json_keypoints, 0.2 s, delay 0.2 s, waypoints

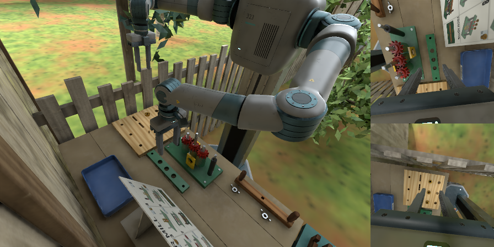R 450 -401 295, 0 0 -100, -100 -1 0, 45. L 601 1 146, -1 0 -100, 100 2 -1, 68. Base. Camera 896 358 683, -55 -52 -66, -73 67 9
{"right": {"points": [449.3, -401.4, 414.7, 482.1, -400.9, 294.8, 417.0, -401.3, 294.6]}, "left": {"points": [602.2, 1.1, 266.3, 644.7, 2.1, 145.8, 556.6, 0.7, 146.9]}, "base": [0.0, 0.0, 0.000]}

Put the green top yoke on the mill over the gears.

{"right": {"points": [448.7, -401.7, 414.5, 481.9, -400.8, 294.6, 416.8, -401.3, 294.3]}, "left": {"points": [604.4, 0.7, 183.3, 648.8, 1.2, 63.5, 560.7, 1.2, 63.2]}, "base": [0.7, 0.1, 0.000]}
